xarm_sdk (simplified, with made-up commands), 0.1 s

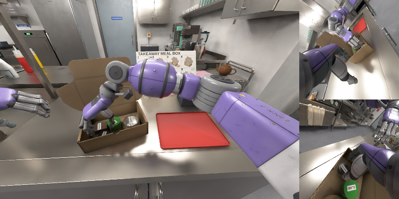R 477 92 969, 0 0 -100, -23 97 0, 54, tips 15 13 124, 21 81 126, 4 82 125, -13 81 121. L 497 290 1050, 32 -10 -94, -17 97 -16, 75, tips 15 -2 125, 21 -92 126, 4 -92 126, -12 -92 122. Base. Head -14 34. Camera 188 -22 1274, 80 -20 -56, -25 -97 0
right.set_servo_cartesian([476.9, 92.1, 968.8, 179.9, 0.2, -166.8])
right.set_gripper_position(475)
right.move_thumb(15.2, 13.0, 124.4)
right.move_index(21.0, 80.9, 125.8)
right.move_middle(4.3, 82.3, 124.8)
right.move_ring(-12.7, 81.2, 121.4)
left.set_servo_cartesian([497.0, 289.6, 1049.7, -170.6, 16.9, -167.4])
left.set_gripper_position(662)
left.move_thumb(14.9, -1.9, 124.5)
left.move_index(21.5, -91.6, 125.9)
left.move_middle(3.6, -91.8, 125.6)
left.move_ring(-12.3, -92.3, 121.7)
base.move(0.0, 0.0, 0.0)
head.move(-14.3, 34.3)

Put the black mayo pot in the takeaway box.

right.set_servo_cartesian([481.3, 68.6, 1010.0, 179.9, 0.5, -166.6])
right.set_gripper_position(544)
right.move_thumb(15.2, 7.0, 124.4)
right.move_index(21.1, 86.9, 125.8)
right.move_middle(4.3, 86.8, 125.8)
right.move_ring(-12.7, 87.2, 121.4)
left.set_servo_cartesian([500.3, 283.5, 1052.2, -170.2, 17.6, -169.1])
left.set_gripper_position(744)
left.move_thumb(14.8, 4.1, 124.5)
left.move_index(21.5, -97.6, 125.9)
left.move_middle(3.6, -97.8, 125.6)
left.move_ring(-12.3, -98.3, 121.7)
